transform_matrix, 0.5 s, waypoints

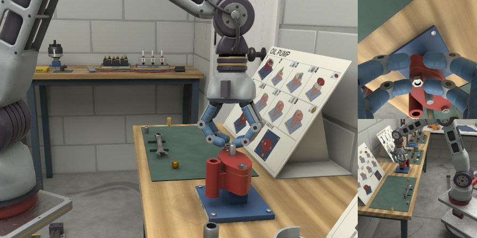R 467 -509 95, -10 -7 -99, 5 -100 7, 13, tips 18 -15 130, 18 14 130, -18 14 130, -18 -15 131. Camera -215 -723 343, 87 42 -26, 44 -90 2
matrix: 0.994 0.052 -0.099 0.467 0.045 -0.996 -0.074 -0.509 -0.102 0.069 -0.992 0.095; gripper: 0.013; thumb: 0.018 -0.015 0.130; index: 0.018 0.014 0.130; middle: -0.018 0.014 0.130; ring: -0.018 -0.015 0.131

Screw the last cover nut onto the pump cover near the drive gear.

matrix: 0.421 0.902 -0.097 0.456 0.901 -0.428 -0.073 -0.494 -0.108 -0.057 -0.993 0.095; index: 0.018 0.015 0.130
